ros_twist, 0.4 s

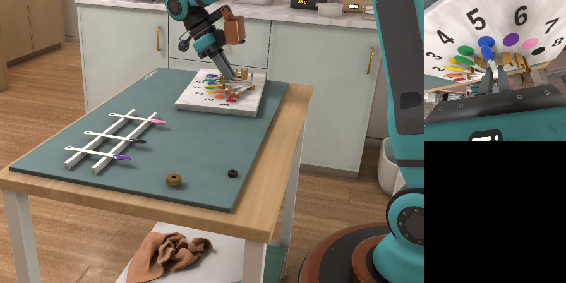R 575 -280 782, -60 3 -80, -4 -100 0, 13. Camera 254 881 1138, 27 -87 -42, -95 -31 4

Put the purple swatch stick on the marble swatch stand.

twist: {linear: {x: 0.001, y: 0.003, z: 0.063}, angular: {x: -0.01, y: -0.01, z: 0.39}}
gripper: {position: 0.013}
